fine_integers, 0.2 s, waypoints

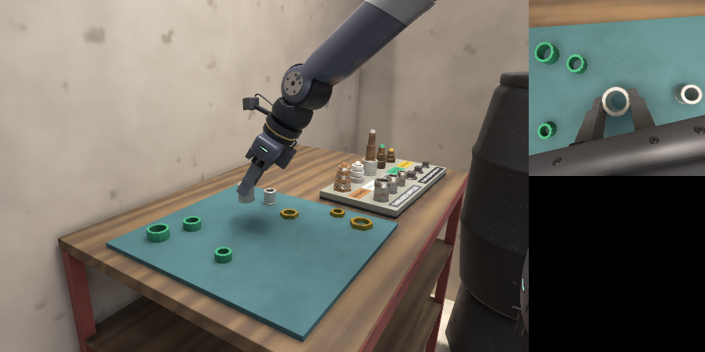R 643 76 907, 48 15 -87, 29 -96 -1, 31. Base. Camera 203 628 1168, 55 -77 -32, -81 -59 0
64275,7589,90725,-29247,-4385,-7801,3147,0,0,0

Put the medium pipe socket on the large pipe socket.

63030,2751,92572,-29446,-3745,-7846,0,-3,-9,1
